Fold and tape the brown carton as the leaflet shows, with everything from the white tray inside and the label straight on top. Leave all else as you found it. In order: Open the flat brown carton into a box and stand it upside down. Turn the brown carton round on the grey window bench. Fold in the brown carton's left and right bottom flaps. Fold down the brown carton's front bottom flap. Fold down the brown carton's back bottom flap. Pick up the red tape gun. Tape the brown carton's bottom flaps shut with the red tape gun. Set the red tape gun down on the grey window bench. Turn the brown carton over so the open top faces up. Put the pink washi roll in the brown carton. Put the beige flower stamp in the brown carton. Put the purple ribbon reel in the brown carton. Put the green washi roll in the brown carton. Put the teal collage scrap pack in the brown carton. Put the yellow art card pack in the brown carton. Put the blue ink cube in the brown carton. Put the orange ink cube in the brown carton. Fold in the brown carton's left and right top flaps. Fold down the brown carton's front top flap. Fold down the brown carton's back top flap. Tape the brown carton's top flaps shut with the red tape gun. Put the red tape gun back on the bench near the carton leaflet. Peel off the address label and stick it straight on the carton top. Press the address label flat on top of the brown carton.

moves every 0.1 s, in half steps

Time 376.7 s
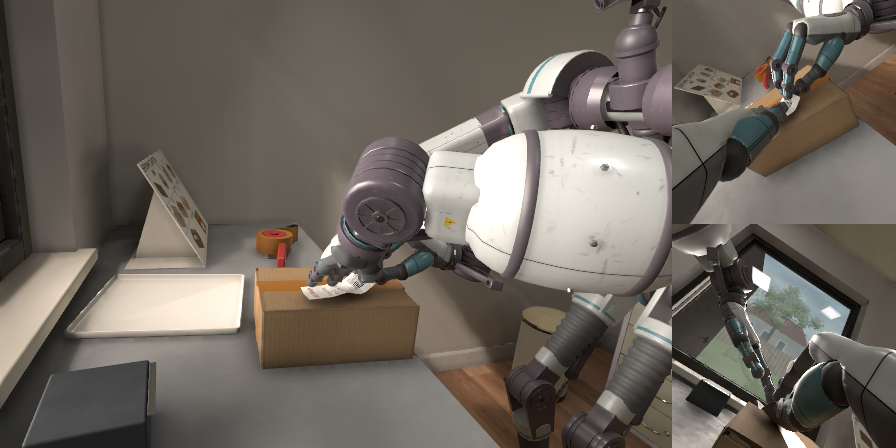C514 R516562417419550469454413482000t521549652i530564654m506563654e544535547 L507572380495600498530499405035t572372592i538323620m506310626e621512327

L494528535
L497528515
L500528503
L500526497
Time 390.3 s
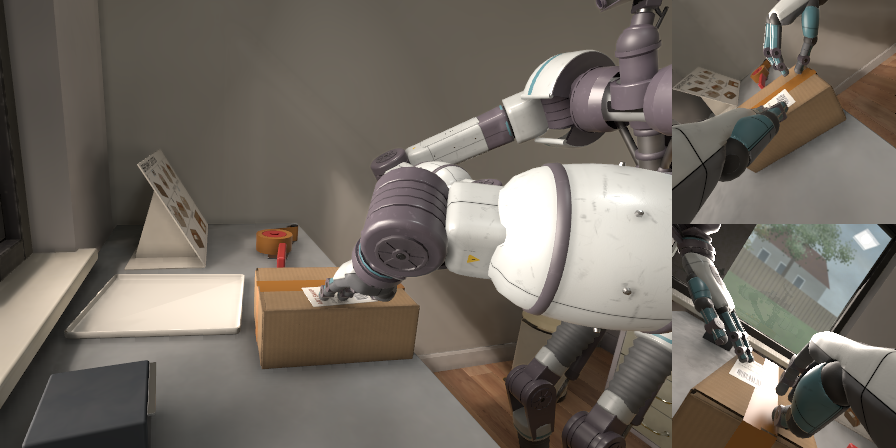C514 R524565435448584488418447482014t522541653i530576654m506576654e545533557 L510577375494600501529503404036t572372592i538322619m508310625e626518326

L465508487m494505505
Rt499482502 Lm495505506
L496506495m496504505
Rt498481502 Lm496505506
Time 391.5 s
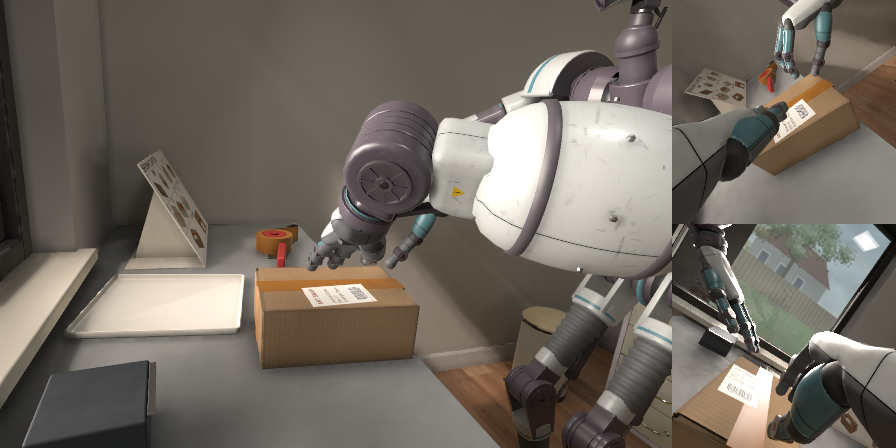C514 R523555435448585488417447481031t520524656i530576654m506576654e542529557 L507561375495600498530500405035t572372592i538322619m506311626e622511326

Rt501516498 L500494500
hold
hold
hold
R500500500t500501499
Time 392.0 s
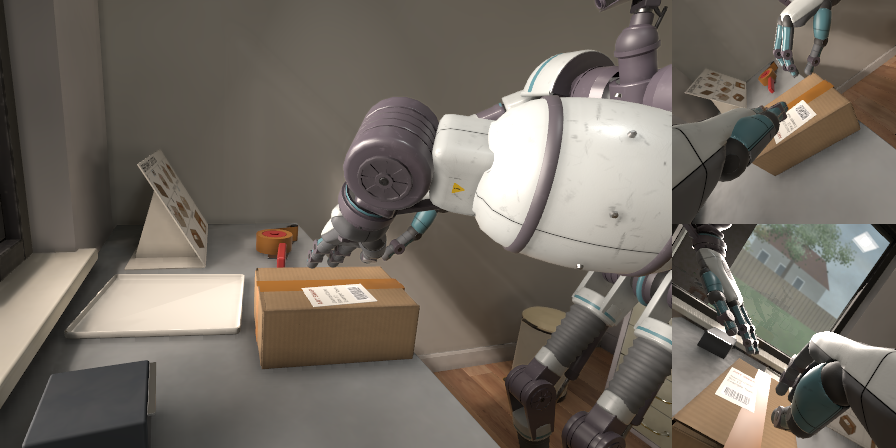C514 R523554434448585488417447481017t521539654i530576654m506576654e542528556 L507561375495600498530500405035t572372592i538322619m506311626e622510326

R500492523502498496500t500497499i500504500m500504500 L510498487
R497476565503496488500t500493500i500507501m500508501e510464575 L526492462
R496462599504494482500t500490500i500510500m500510500e519442614 L541484441
R497458611505494481500t500489500i500511500m500511500e527432628 L547480436
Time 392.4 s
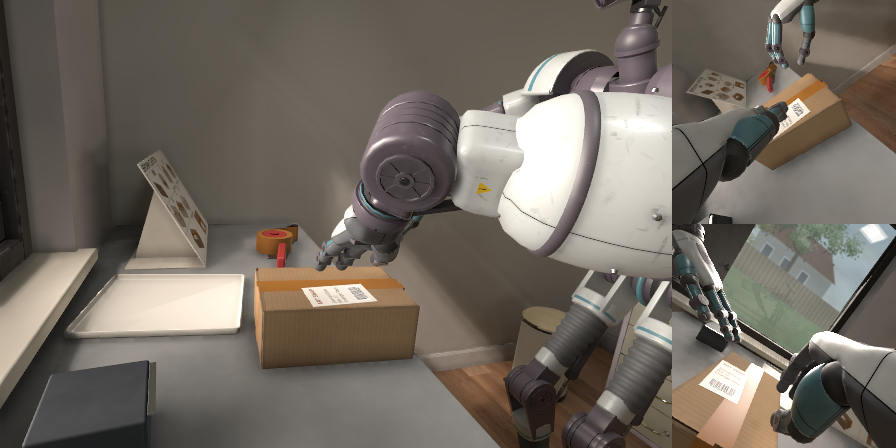C514 R523550446455588488414453478029t521533653i530583655m506583654e544522570 L511559368495600498530500405035t572372592i538322619m506311626e627509323

R498460610507492480500t500489500i500511500m500511500e538430625 L547482436
R496460606507492480500t500491500i500509500m500509500e547424623 L543484434
R495460605505494481500e555420621 L543486434
R493462606505494481500e567418617 L543486434499498498500
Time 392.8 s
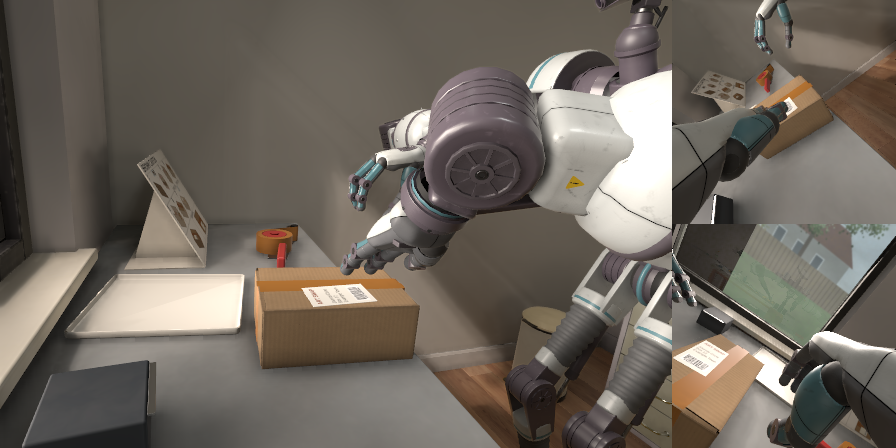C514 R523542468468594490410467472053t521522653i530595654m506595654e553506596 L521555354494600499530500405035t572372592i538322619m506311626e638506317

R496470584505494484500 L535488450
R500482543 L517492477
L504502495
hold
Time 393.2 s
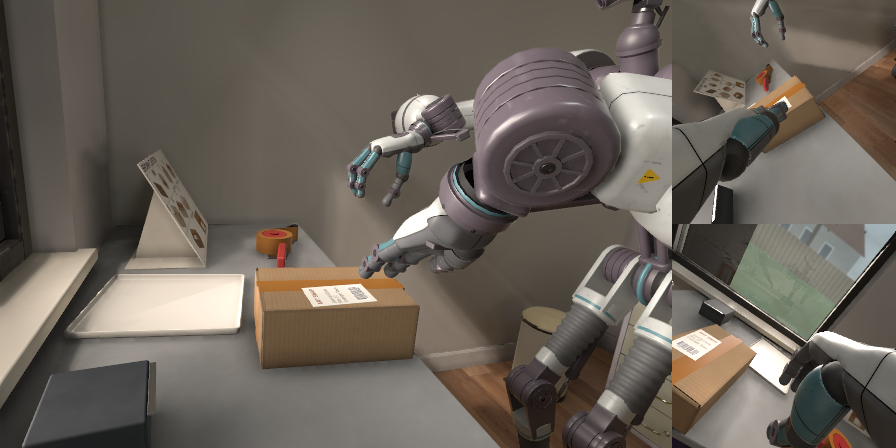C514 R523538480475596491409473468054t521521653i530595654m506595654e561498608 L526553348495600498531500405035t572372592i538323619m506311626e643505315

hold
hold
hold
L501498502
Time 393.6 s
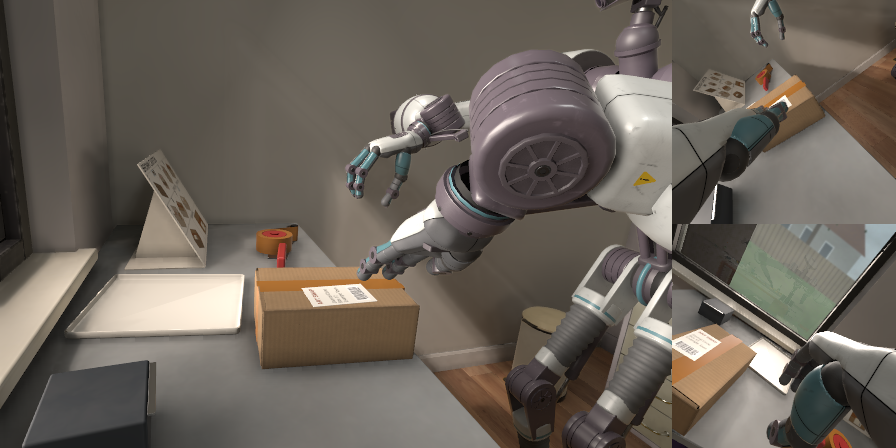C514 R523538479475596492409474469054t521521653i530595654m506595654e561498608 L526554348495600498531500405035t572372592i538323619m506311626e642504315

R500502500
L498500501
hold
hold
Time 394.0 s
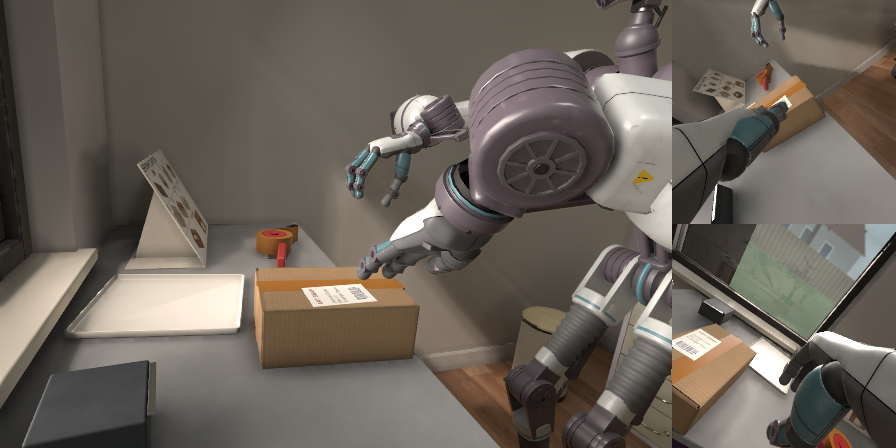C514 R523538479475596492409474469054t521521653i530595654m506595654e561498608 L525553348495600498531500405035t572372592i538323619m506311626e642504315

hold
hold
hold
hold
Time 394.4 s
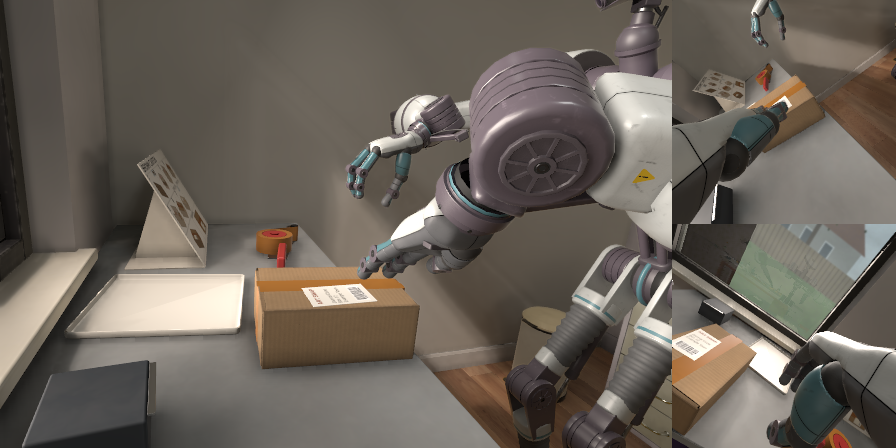C514 R523538480475596492409474469054t521521653i530595654m506595654e561498608 L525553348495600498531500405035t572372592i538323619m506311626e642504315

hold
hold
hold
hold
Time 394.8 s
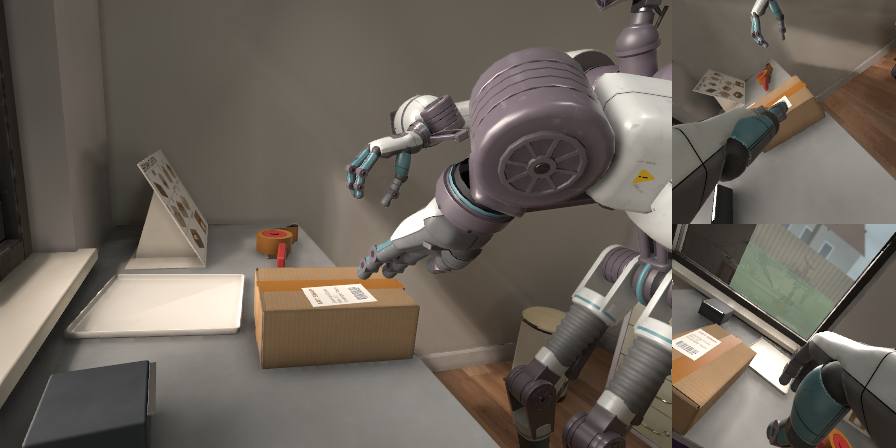C514 R523538480475596492409474469054t521521653i530595654m506595654e561498608 L525553348495600498531500405035t572372592i538323619m506311626e642504315

done
